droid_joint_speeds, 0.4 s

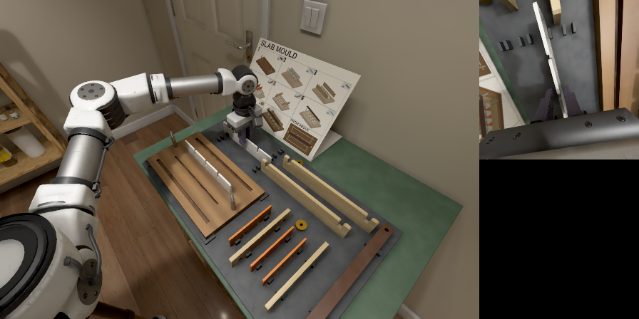R joints -63 102 98 85 77 84 70, 780 207 58, 0 0 -100, -100 0 0, 21. Torso joints 603. Base. Camera 412 -240 596, 40 53 -74, 77 -64 -4

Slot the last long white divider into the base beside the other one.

[0.00, 0.00, 0.00, 0.00, 0.00, 0.00, 0.00, 1.00, 0.000, 0.000, 0.000, 0.000]
